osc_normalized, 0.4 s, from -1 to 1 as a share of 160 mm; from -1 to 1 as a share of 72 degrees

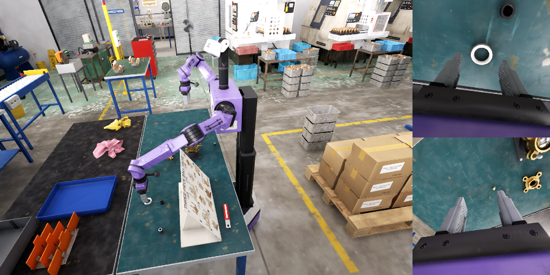R 300 -139 331, 0 0 -100, 25 97 0, 55. L 564 474 54, -1 0 -100, -7 100 0, 66. Base. Camera 236 1339 982, -3 -83 -55, -100 8 -6

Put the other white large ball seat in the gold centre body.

[0.000, 0.000, 0.000, 0.000, 0.000, 0.000, -0.18, -0.001, 0.001, -0.058, 0.000, 0.000, 0.000, -0.40, 0.000, 0.000, 0.000]
